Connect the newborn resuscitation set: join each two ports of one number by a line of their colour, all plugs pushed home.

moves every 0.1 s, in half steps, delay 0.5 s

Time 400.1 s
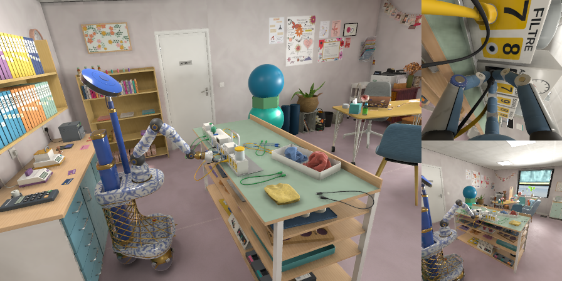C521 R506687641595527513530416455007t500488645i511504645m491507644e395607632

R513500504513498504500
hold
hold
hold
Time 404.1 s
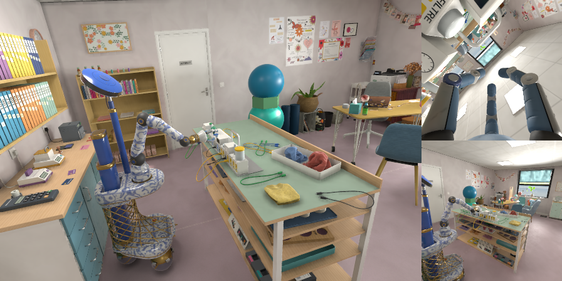C521 R495637653586497551481406527029t500478647i519511646m480511646e373596632

R492476524460480456500
R489478522462480456500
R487484520462480456500
R487488518462478456500
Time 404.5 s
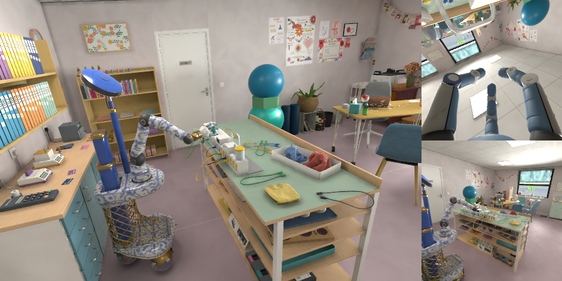C521 R495628660575491566449429549029t500478647i519511646m480511646e377597631

R484490515464478455500
R484494511466480455500
R483498509466480455500
R483502507464478455500
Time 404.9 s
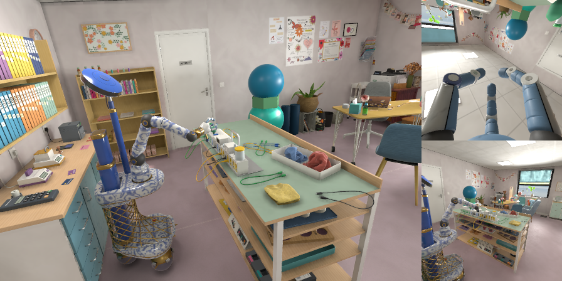C521 R493623666561490579423467555029t500478647i519511646m480511646e381599630

R482504503466476455500
R482506501468476455500
R483510497468476455500
R481512493468474455500
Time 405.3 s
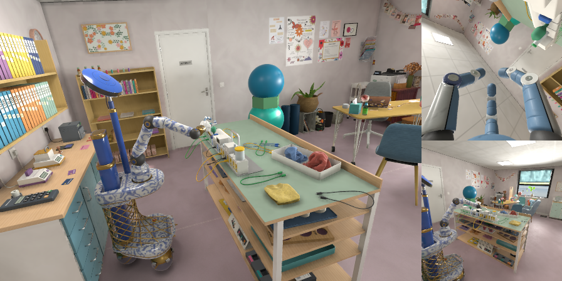C521 R489621670545495589411511545029t500478647i519511646m480511646e384601629

R482516489468474455500
R483518485470472456500
R483520483471470458500
R484522478471470458500
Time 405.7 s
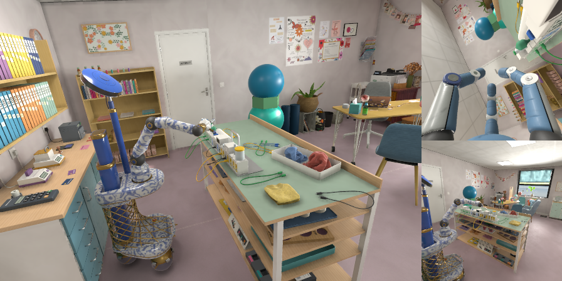C521 R485622671529506595417551522029t500478647i519511646m480511646e388604628

R484522474471470458500
R483522468471468458500
R484524464471468460500
R488524463472468464500
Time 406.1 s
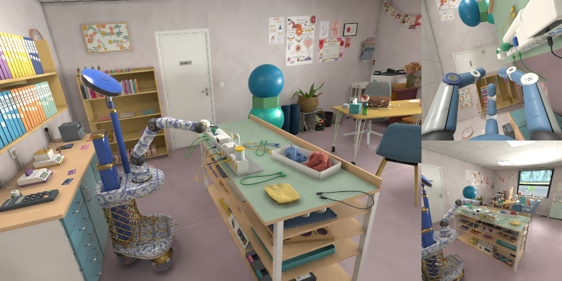C521 R480626668515522596438578492029t500478647i519511646m480511646e392607627

R489518471477474471500
R493514481485482480500
R494506489492490491500
R499502496
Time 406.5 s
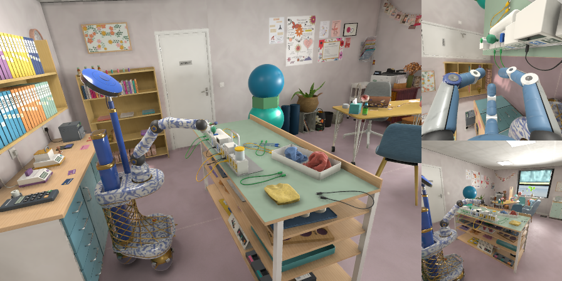C521 R476631662503540592472588463029t500478647i519511646m480511646e396609626

hold
R500498502500500500500
hold
R500500500 B500498501
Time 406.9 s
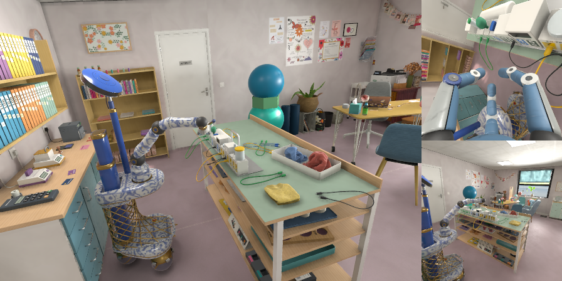C521 R474636656497555584500584445029t500478647i519511646m480511646e398611626

B500494502
B500490504
B500486506
B499482507
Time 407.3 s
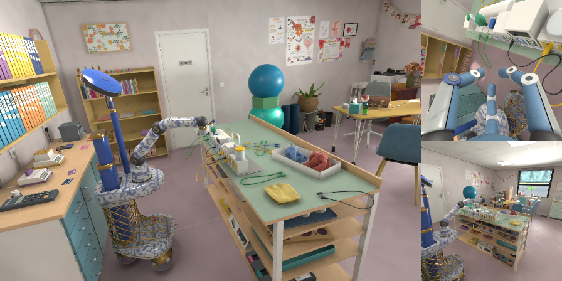C521 R474636655497555583502583445029t500478647i519511646m480511646e398612625

B499478508
B500474510
B500470512
B500467513
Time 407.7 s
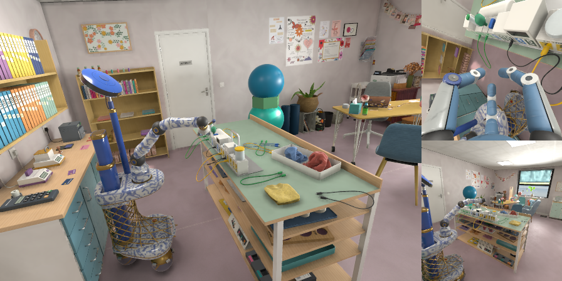C521 R474636654496555583502583445029t500478647i519511646m480511646e399612624

B499464514
B499461516
B500457517
B500454518
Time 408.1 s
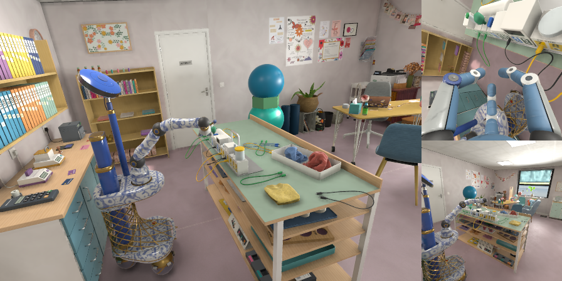C521 R476636648494556583504583445029t500478647i519511646m480511646e402612616

B500452519
B499450520
B499447520
B500445521
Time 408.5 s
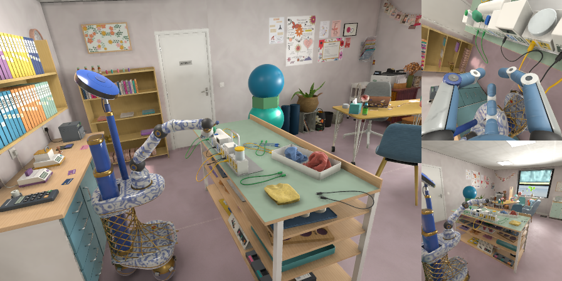C521 R479636641491556583506583445029t500478647i519511646m480511646e406612604

B500443522
B500442523
B500441523
B500440524
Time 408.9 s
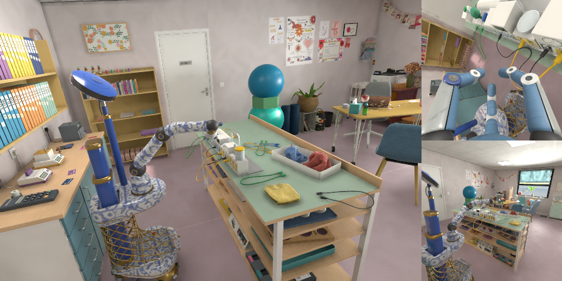C521 R484636630486555582509583445029t500478647i519511646m480511646e414612589

B500440524
B500439524
B500439524
B500439524
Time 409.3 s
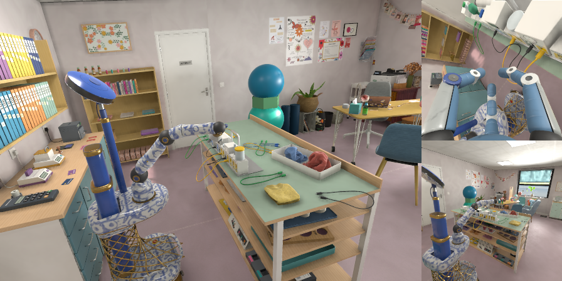C521 R492636614480555581513583446029t500478647i519511646m480511646e424612570

B500440524
B500440523
B499441523
B499443522
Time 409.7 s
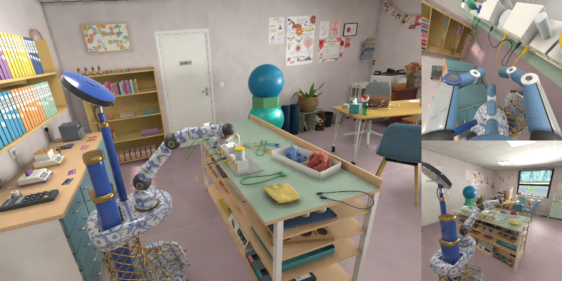C521 R500636601474555579517583447029t500478647i519511646m480511646e436612552

B500445522
B500446521
B500448520
B500451519
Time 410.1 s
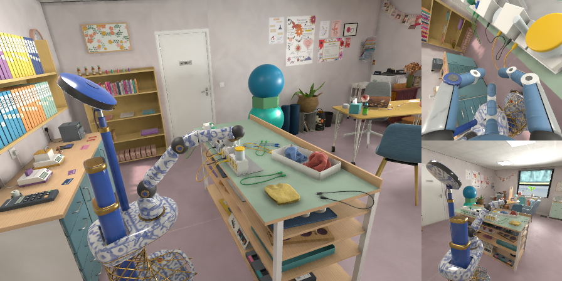C521 R510636588469555577521583448029t500478647i519511646m480511646e449612534

B500453519
B499456518
B499459516
B500462515
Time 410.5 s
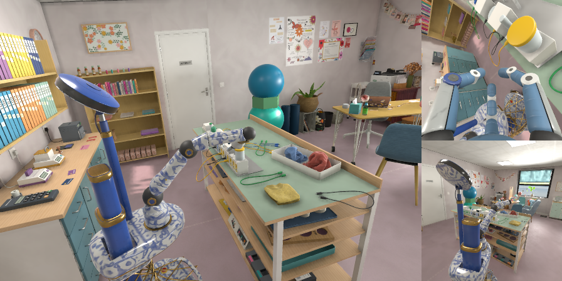C521 R520636577463555575524583450029t500478647i519511646m480511646e463612519

B500465514
B499469512
B499473510
B500476509
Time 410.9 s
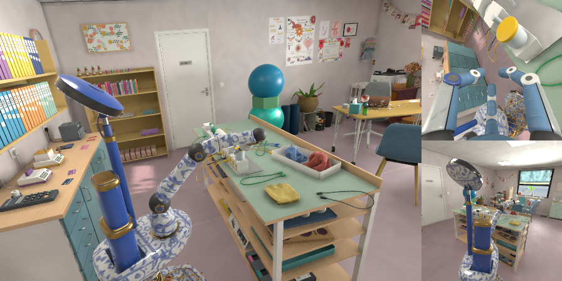C521 R529636567459555573527583452029t500478647i519511646m480511646e475612507

B500480508
B500484507
B500488505
B500492503
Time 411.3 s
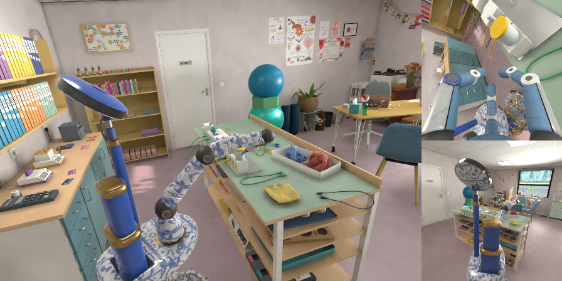C521 R535636561456555571529583453029t500478647i519511646m480511646e484612498

hold
B500498501
B500496502
B499491503
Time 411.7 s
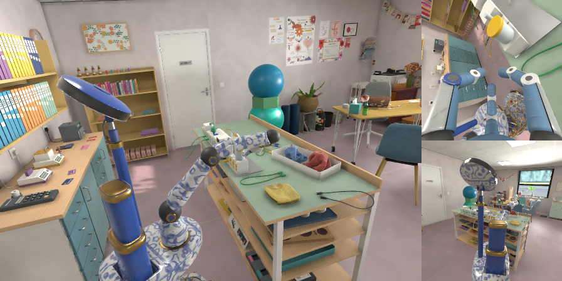C521 R539636557454555570530583453029t500478647i519511646m480511646e490612493

B499487505
B500483507
B500479508
B500475509
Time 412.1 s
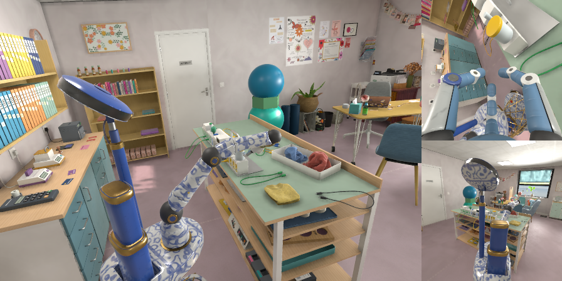C521 R540636557454555569530583454029t500478647i519511646m480511646e492612492

B499471511
B499468513
B500465514
B500461515
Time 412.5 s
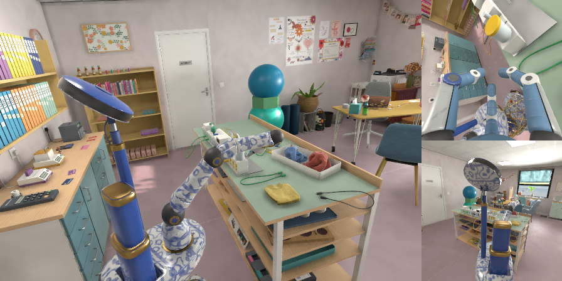C521 R542636555453555569531583454029t500478647i519511646m480511646e495612489

B500458516
B499455517
B500452519
B500450520
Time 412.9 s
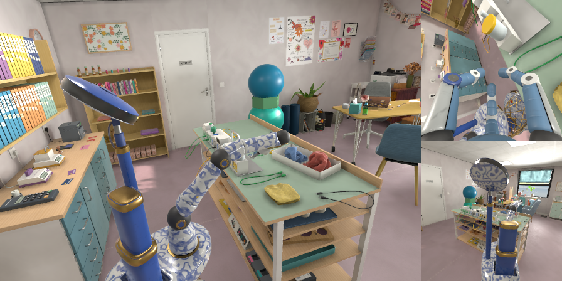C521 R548636551451556567532583455029t500478647i519511646m480511646e503612483

B500448520
B499446521
B500444522
B500442523
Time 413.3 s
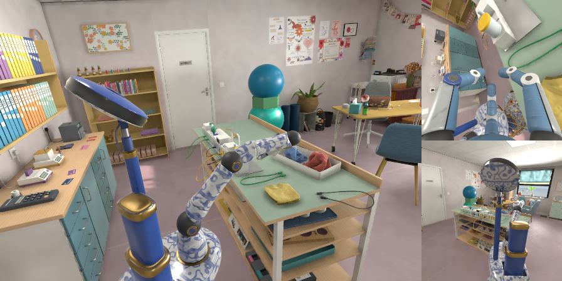C521 R557636544448555565534583456029t500478647i519511646m480511646e515612474

B500441523
B500440523
B500439524
B500439524
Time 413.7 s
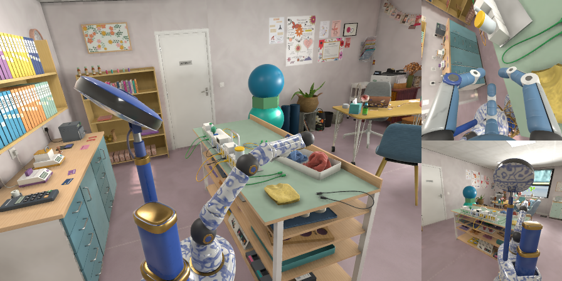C521 R568636537444556562537583459029t500478647i519511646m480511646e532612464

B499439524
B499439524
B500439524
B500440523
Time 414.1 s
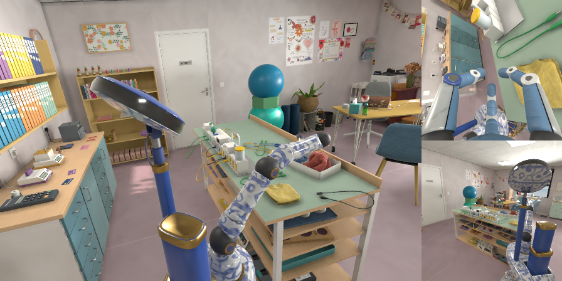C521 R583636528439555557540583462029t500478647i519511646m480511646e551612454

B500441522
B500442522
B500444522
B500446522
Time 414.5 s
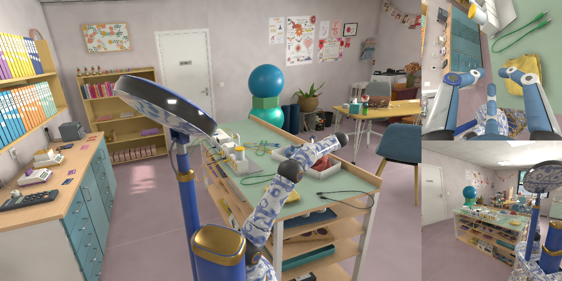C521 R598636521435555552543583465029t500478647i519511646m480511646e571612445

B499448521
B499450519
B500452518
B500455518
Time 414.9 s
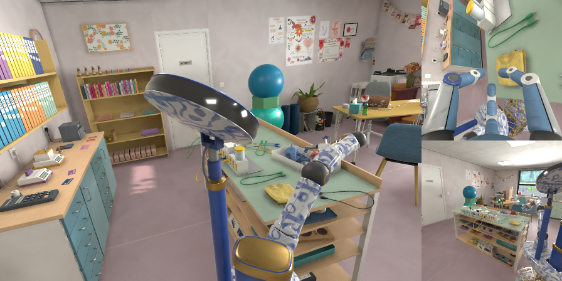C521 R613636515432555548545583468029t500478647i519511646m480511646e591612438

B500458517
B499462515
B499465513
B500468512
